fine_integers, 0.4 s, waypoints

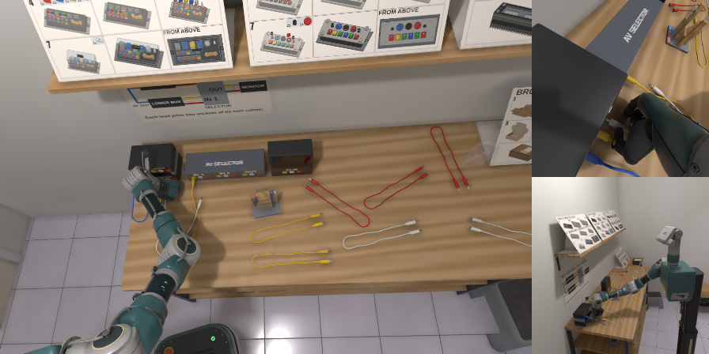R 647 -189 23, 30 33 -90, -23 -89 -41, 1, tips 18 35 107, 19 56 108, 7 45 63, -10 43 56, -22 42 51. Base. Camera -11 -530 1276, 42 -3 -91, -27 -96 -10
64675,-18875,2308,-27034,4039,-3512,79,1818,3460,10674,1860,5586,10795,659,4493,6276,-972,4264,5557,-2179,4160,5097,0,0,0

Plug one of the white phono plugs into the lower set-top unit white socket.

65607,-19048,2386,-27025,4038,-3531,0,1846,3974,10451,1966,5067,10486,659,4497,6271,-977,4207,5596,-2110,4076,5194,-8,-33,7
